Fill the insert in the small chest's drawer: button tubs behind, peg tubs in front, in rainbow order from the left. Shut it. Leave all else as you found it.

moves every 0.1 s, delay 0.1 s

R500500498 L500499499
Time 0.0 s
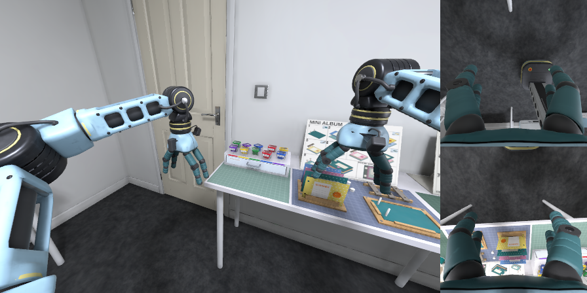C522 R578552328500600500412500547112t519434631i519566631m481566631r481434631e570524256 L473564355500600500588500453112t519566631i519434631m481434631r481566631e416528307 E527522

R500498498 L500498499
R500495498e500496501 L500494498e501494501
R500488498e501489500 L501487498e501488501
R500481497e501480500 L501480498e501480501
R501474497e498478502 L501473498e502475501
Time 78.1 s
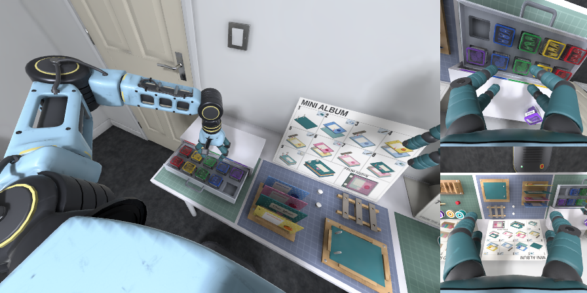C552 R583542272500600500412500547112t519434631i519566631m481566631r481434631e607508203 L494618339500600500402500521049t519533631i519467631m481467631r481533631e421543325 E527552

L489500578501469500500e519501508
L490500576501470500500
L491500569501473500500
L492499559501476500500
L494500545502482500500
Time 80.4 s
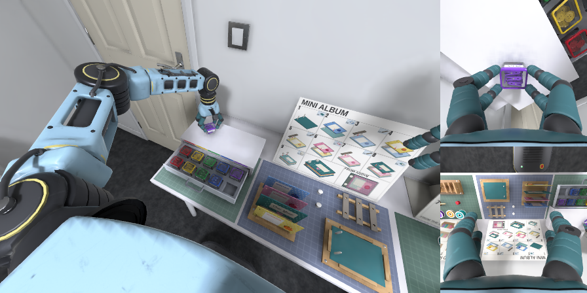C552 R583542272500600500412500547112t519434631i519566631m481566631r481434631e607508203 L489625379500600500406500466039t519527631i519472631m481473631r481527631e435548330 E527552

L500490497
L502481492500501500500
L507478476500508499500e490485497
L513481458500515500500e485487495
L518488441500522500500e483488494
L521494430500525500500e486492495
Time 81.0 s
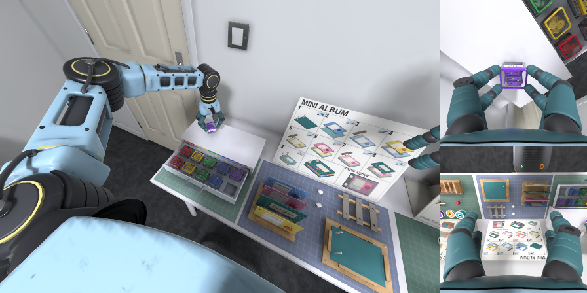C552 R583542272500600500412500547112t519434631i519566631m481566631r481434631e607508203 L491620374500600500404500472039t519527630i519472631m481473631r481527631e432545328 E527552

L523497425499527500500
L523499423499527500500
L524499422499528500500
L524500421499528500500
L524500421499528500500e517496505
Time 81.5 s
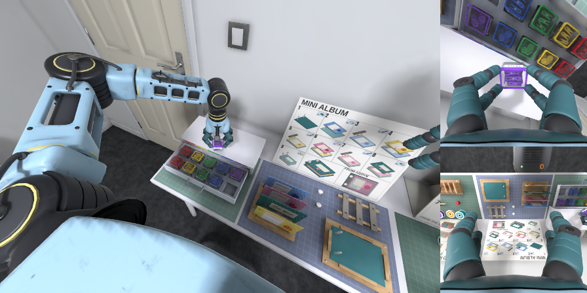C552 R583542272500600500412500547112t519434631i519566631m481566631r481434631e607508203 L500618343500600501401500510039t519527630i519472631m481473631r481527631e428542328 E527552

L524502422499528500500e525494506
L521510428499526500500
L518522438498522500500
L512534457498515500500
L507541474
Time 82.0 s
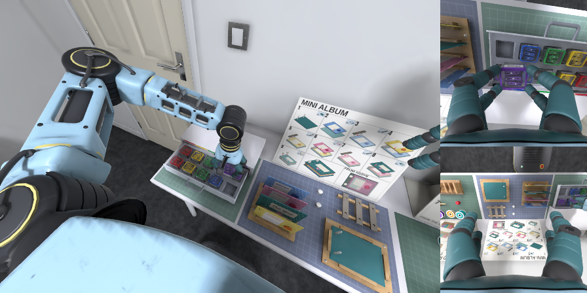C552 R583542272500600500412500547112t519434631i519566631m481566631r481434631e607508203 L508621318500600501409499541039t519527630i519472631m481473631r481527631e437541330 E527552

L502539488
L500532494
L499520497500501499500
hold
hold
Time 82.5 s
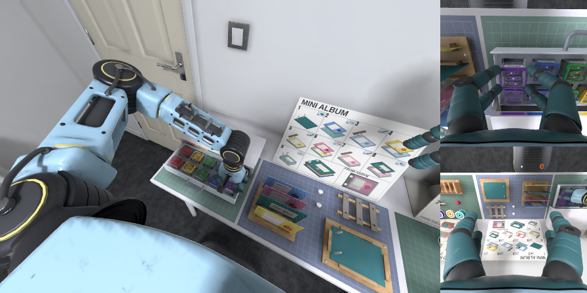C552 R583542272500600500412500547112t519434631i519566631m481566631r481434631e607508203 L510635311500600500412500547039t519527630i519472631m481473631r481527631e443549331 E527552

hold
hold
L499504500500499500500
L499509500
L499513500
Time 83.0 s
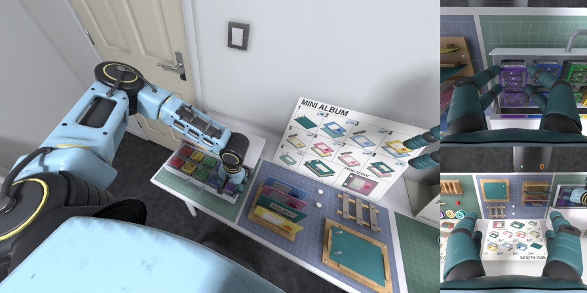C552 R583542272500600500412500547112t519434631i519566631m481566631r481434631e607508203 L510636311500600500412500547039t519527630i519472631m481473631r481527631e443549331 E527552

L500513499500499500500t499491498i500515496m500514496r500486496
Lt500497499i500505499m500505499r500495499
L499504500t500501500i500499500m500499500r500501500
Lt500503500i500497500m500497500r500503500
hold
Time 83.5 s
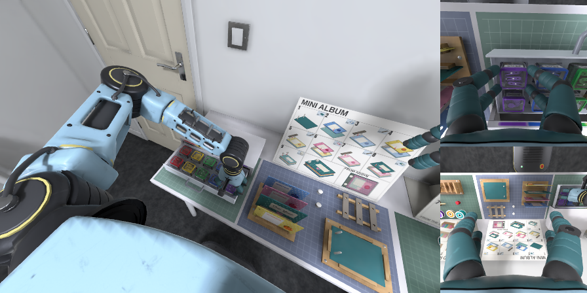C552 R583542272500600500412500547112t519434631i519566631m481566631r481434631e607508203 L510640311500600500411500546042t519529630i519471631m481471631r481529631e444551331 E527552

L499500499
L499498499
L500489499m500499500r500501500
L498477499t500501500e496486499
L487468496498500501500i500499500
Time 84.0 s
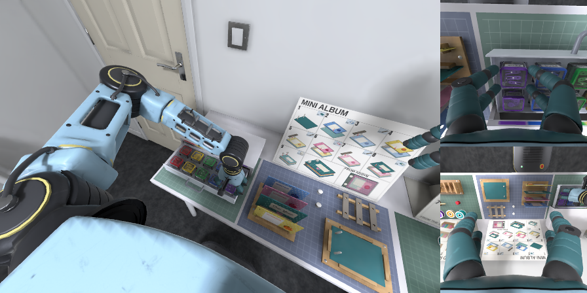C552 R583542272500600500412500547112t519434631i519566631m481566631r481434631e607508203 L510638311500600500411500546045t519531630i519469631m481469631r481531631e444551331 E527552

L472465493494500503500t500495500i500506500m500506500r500495500
L455474489490500505500t500489500i500512500m500511500r500489500
L443485487487501507500m500511500r500489500
L435494485486501508500t500499500i500504499m500504499r500496499
L432499484485501508500t500495499i500510498m500510498r500490498
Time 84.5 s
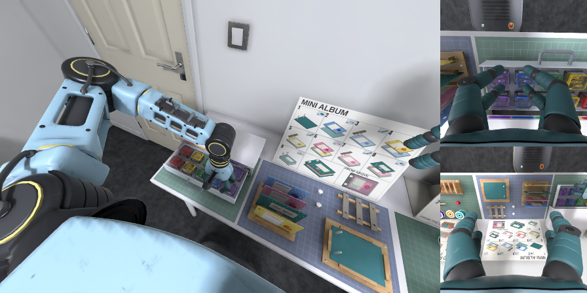C552 R583541272500600500412500547112t519434631i519566631m481566631r481434631e607508203 L496628308495599490412500547027t519521630i519479631m481478631r481522631e431545329 E527552

L431502483484501509500t500499500i500502500m500502500r500498500e446507474
L435507483483501509500t500493499i500509498m500509498r500491498e450511473
L449519486487501507500t500499501i500498501m500499501r500501501e466514479
Re500501501 L465531490t500498500i500504499m500504499r500496499e482517488
L481535495t500501501i500496502m500496502r500504502
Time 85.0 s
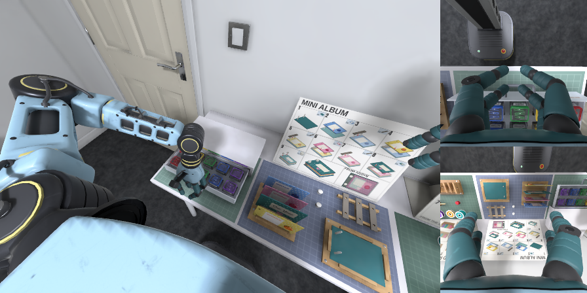C552 R583541272500600500412500547112t519434631i519566631m481566631r481434631e608508203 L472631303486595471412501548018t519518630i519484630m481484630r481516630e410549319 E527552

L491531497i500497501
L497520499
hold
hold
hold
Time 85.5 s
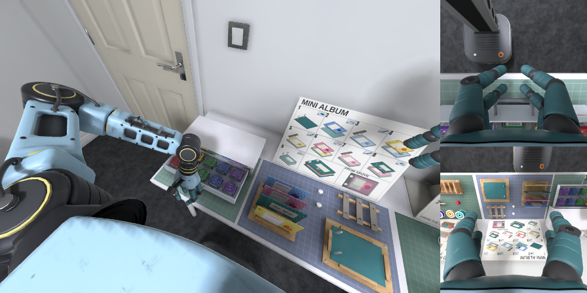C552 R583541272500600500412500547112t519434631i519566631m481566631r481434631e607508203 L469640302484594470412500548021t519519631i519481631m481481631r481519631e410553319 E527552

hold
hold
L503500505501500500500
L506500511502499499500
L510500520503500499500
L514500527504500498500
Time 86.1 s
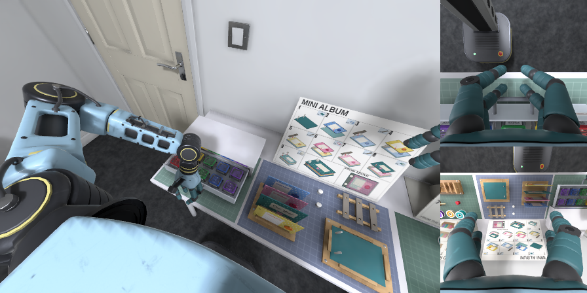C552 R583541272500600500412500547112t519434631i519566631m481566631r481434631e607508203 L469641304484594471412500548022t519519631i519481631m481481631r481519631e411553320 E527552

L518500535505500498500
L521500540505500497500
L523500543506500497500
L523500543506500497500e520497511
L521500540506500497500e519496510
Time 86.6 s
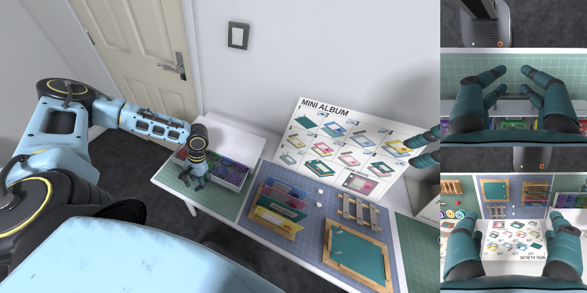C552 R583541273500600500412500547112t519434631i519566631m481566631r481434631e607508203 L476641317487596475412500548022t519519631i519481631m481481631r481519631e416553323 E527552

L519500536506500497500e519497509
L516500531505500497500
L514500527504500497500
L511500522504500498500
L509500517
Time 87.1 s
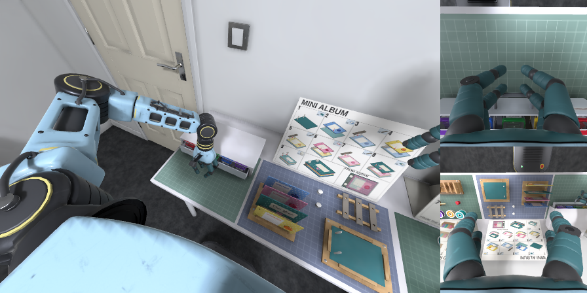C552 R583542272500600500412500547112t519434631i519566631m481566631r481434631e607508203 L484641331490598482412500548022t519519631i519481631m481481631r481519631e423552326 E527552

L506500512
L505500508502500499500r500500499
L503500505
hold
hold
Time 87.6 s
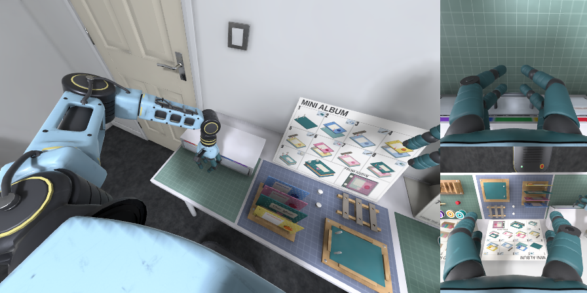C552 R583542272500600500412500547112t519434631i519566631m481566631r481434631e607508203 L487642336492598485412500547022t519519631i519481631m481481631r481519631e426553327 E527552

hold
L494494490
L489487480t499507500i500494500m500493500r500507501
L484471470t499518500i500482500m500482499r500519500
Re500500502 L483456466t500521500i500479500m500479500r500521501e469483485
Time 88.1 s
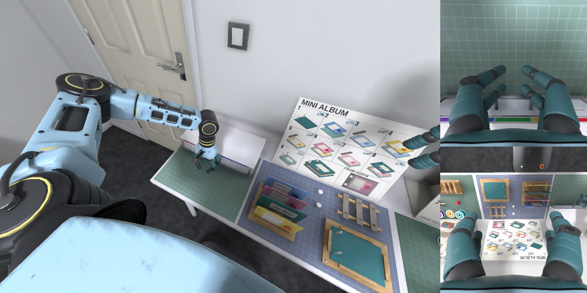C552 R583542272500600500412500547112t519434631i519566631m481566631r481434631e607508203 L485640333492599485412500547027t519522631i519479631m481478631r481522631e423552326 E527552

L484446468t500515500m500484500r500516500
L486445472
L489454479
L492465485
L495478490
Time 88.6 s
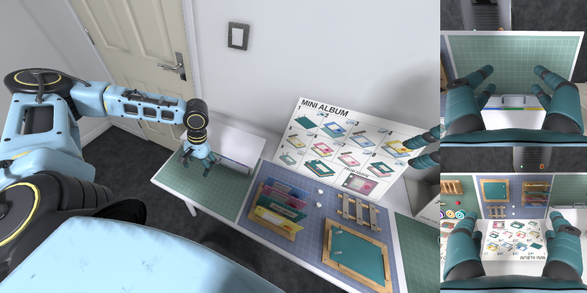C552 R583542272500600500412500547112t519434631i519566631m481566631r481434631e608508203 L480619322493599486412500547064t518540631i519460631m481460631r481540631e410546319 E527552

hold
hold
hold
hold
hold
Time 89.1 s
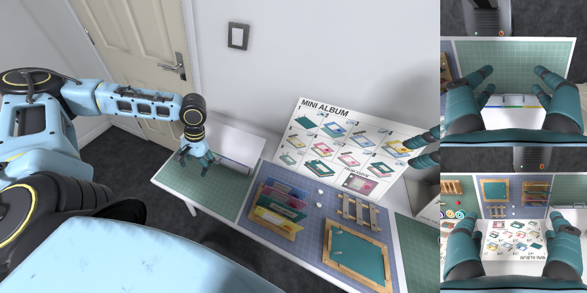C552 R583542272500600500412500547112t519434631i519566631m481566631r481434631e607508203 L479617321492599485412500547064t518540631i519460631m481460631r481540631e409545319 E527552

hold
hold
hold
hold
hold
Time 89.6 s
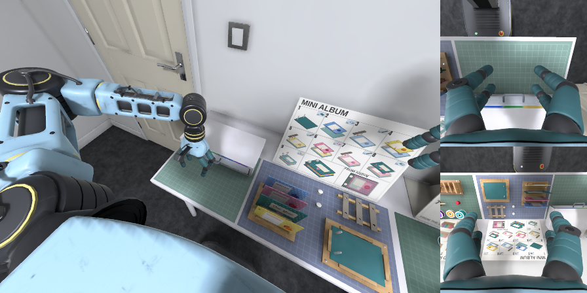C552 R583542272500600500412500547112t519434631i519566631m481566631r481434631e607508203 L479617321492599485412500547064t518540631i519460631m481460631r481540631e410545319 E527552

done
